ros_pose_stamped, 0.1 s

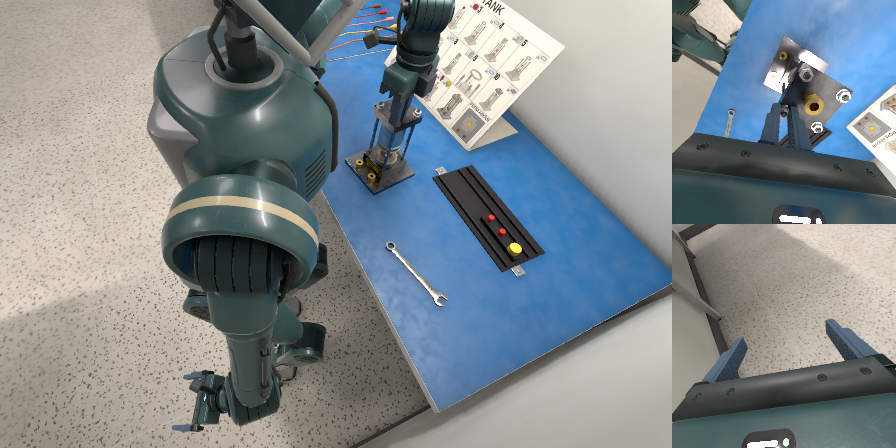R -183 -311 478, -82 -1 -57, -1 100 0, 110. L 289 150 1093, 0 0 -100, 66 76 0, 12. Base. Camera 134 -428 1568, 6 55 -84, 100 2 9
right_pose: {position: {x: -0.1830, y: -0.3106, z: 0.4781}, orientation: {x: 0.005, y: -0.887, z: 0.004, w: 0.462}}
right_gripper: {position: 0.1100}
left_pose: {position: {x: 0.2891, y: 0.1501, z: 1.0927}, orientation: {x: -0.350, y: -0.937, z: 0.000, w: 0.000}}
left_gripper: {position: 0.0120}
base: {forward: 0.0000, left: 0.0000, turn_left: 0.000}

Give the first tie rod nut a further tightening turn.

right_pose: {position: {x: -0.1830, y: -0.3108, z: 0.4778}, orientation: {x: 0.005, y: -0.887, z: 0.003, w: 0.461}}
left_pose: {position: {x: 0.2879, y: 0.1478, z: 1.0928}, orientation: {x: -0.377, y: -0.926, z: 0.001, w: 0.000}}
left_gripper: {position: 0.0071}
base: {forward: 0.0000, left: -0.0001, turn_left: 0.000}
